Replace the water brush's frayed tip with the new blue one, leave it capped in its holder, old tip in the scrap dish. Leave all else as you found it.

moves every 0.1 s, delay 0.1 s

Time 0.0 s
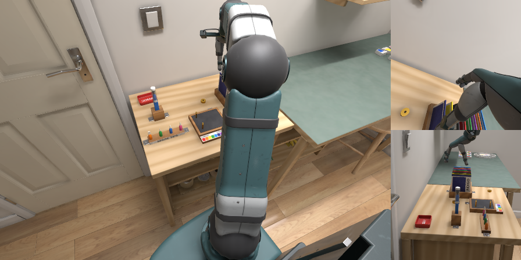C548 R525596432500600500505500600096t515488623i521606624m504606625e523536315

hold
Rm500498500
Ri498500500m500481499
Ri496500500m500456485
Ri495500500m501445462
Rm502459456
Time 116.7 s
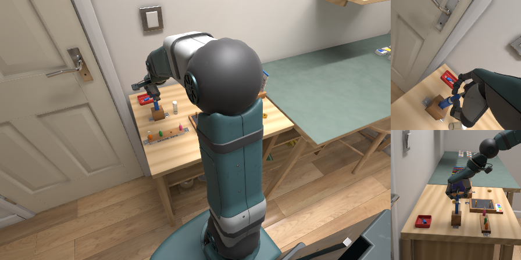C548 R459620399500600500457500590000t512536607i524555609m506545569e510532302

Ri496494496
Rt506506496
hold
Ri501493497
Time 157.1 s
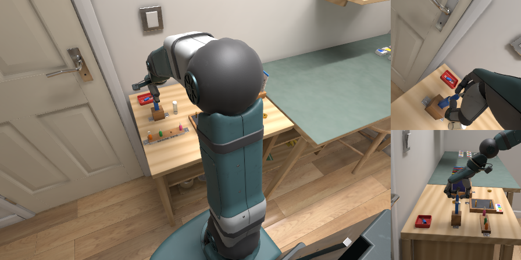C548 R459619399500600500457500590009t518530606i518563608m506544575e510532302

Rt500502500i501495500
Rt500503500i501495500
Rt500504500i500495500
Rt500500499i500499500
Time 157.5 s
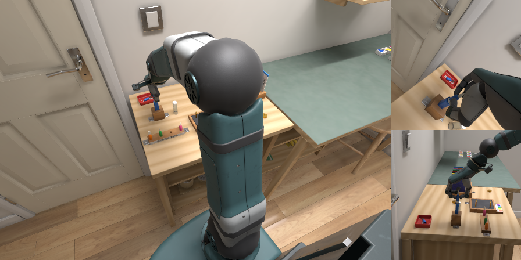C548 R459619399500600500457500590004t518532607i519557608m506544575e510532302

Rt500502498i500497498m500500499
Rt500506496i501494495m500500497
Rt501508496i502492495
Rm500500497
Rt500505498i501493497m500500497
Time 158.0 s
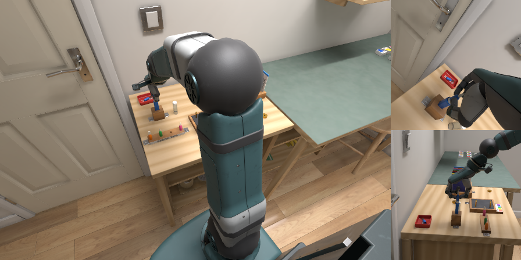C548 R459620399500600500457500590002t518534606i519557608m507544572e510532302

Rt499503499i500495498m500500497
Rm500500497
Rm500500497
Rt500504498i501494497m500500497
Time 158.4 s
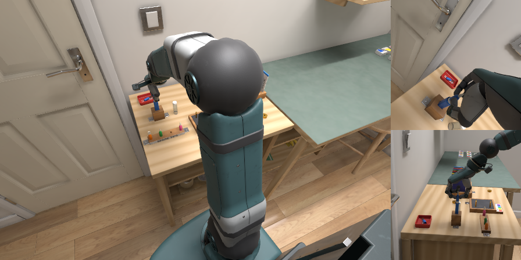C548 R459619399500600500457500590002t518534606i518557609m507544568e510532302

Ri501493496m500500497
Rt500505498i501492496m500500497
Rm500500497
Rt500503498i501494497m500501498
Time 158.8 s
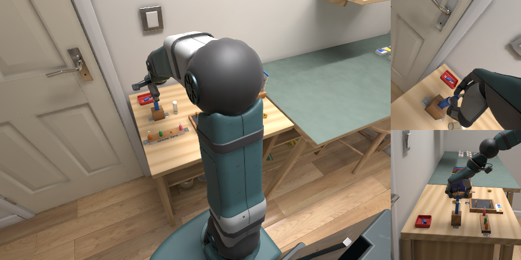C548 R459619399500600500457500590002t518534606i518557609m507544564e510532302

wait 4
Rt501506497i501495497m500500501
Rt500499500i500504500m500500502
Rt500498500i501505500m500500503
Rt497498500i504503500
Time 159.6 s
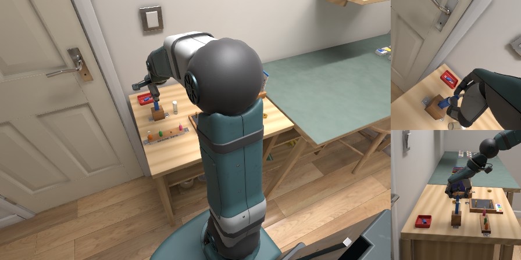C548 R459619399500600500457500590003t518534606i518558608m507545564e510532302

R500500500t493500500i507500500m500500502
Rt490501500i508497500m500500502
Rt493502500i506496500
Rt498504499i501494499m500500502
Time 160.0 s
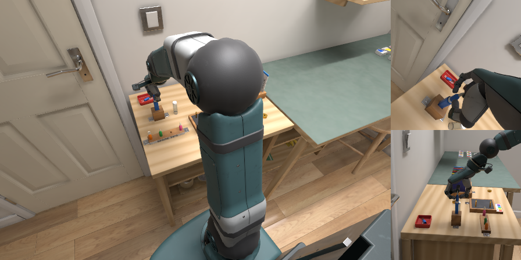C548 R459620399500600500457500590005t511533606i525560609m507545567e510532302

Rt504509498i496491497
Rt507511496i494489495
Rt507507498i495492496
Rt507506498
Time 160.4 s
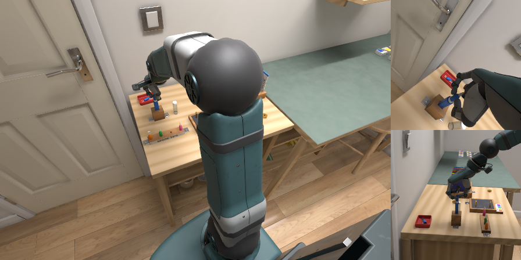C548 R459620399500600500457500590000t510537606i526554608m507545568e510532302

Rt507506497m500500501
hold
Rt506507496
hold
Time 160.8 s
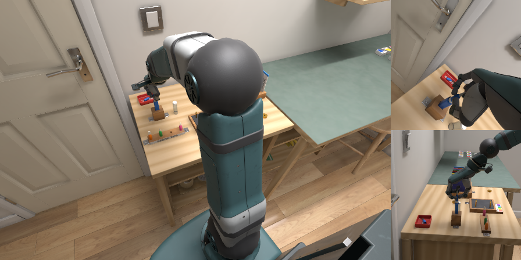C548 R459619399500600500457500590000t515537606i524554609m507545569e510532302

Rt505507495i496492494
hold
Rt504507496i498491495
Rt499494502i499503500
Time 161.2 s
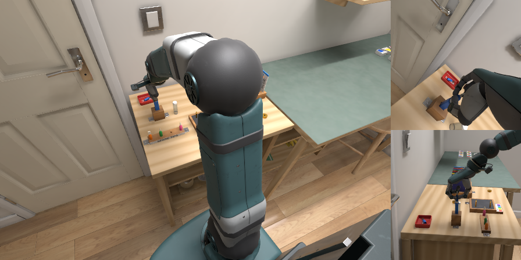C548 R458620399499600500457500591000t520540604i519555609m506545567e509532302

Rt499491503i499507500
Rt498491502i498508500
Rt497495501i501505500
R505501503t493498500i505501500
